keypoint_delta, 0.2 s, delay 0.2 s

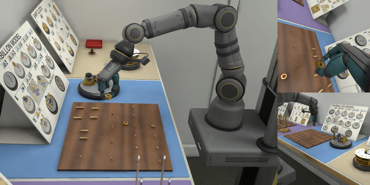R -70 505 903, 0 100 0, -75 0 -66, 11, tips 13 22 104, 13 53 106, 5 38 53. Base. Camera 1477, 3 47 88, 100 -6 0

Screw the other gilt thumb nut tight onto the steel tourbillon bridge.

R486489637490500494508500507t501514496i502486496m500500500 B500500500
